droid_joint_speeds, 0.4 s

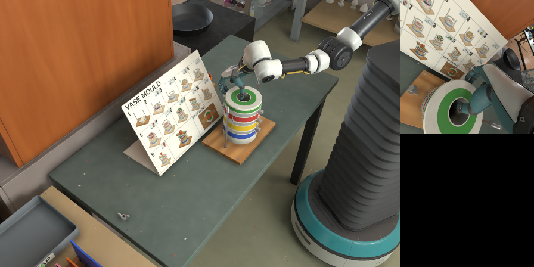R joints 49 -7 53 -32 -91 64, 623 -238 195, -9 11 -99, 44 -89 -14, 59, tips 15 11 124, 23 88 125, 7 83 125, -10 41 63, -22 40 58. Torso joints 444. Base. Camera 1175 745 1148, -27 -64 -72, -92 39 0

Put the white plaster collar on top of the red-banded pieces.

[0.03, -0.01, 0.07, -0.01, -0.09, -0.05, 0.41, 0.000, 0.000, 0.000, 0.002, -0.015, 0.002, 0.000, 0.000, 0.000, 0.000, -0.002, 0.004, 0.000, -0.001, 0.003, 0.000, 0.000, 0.000, 0.000]
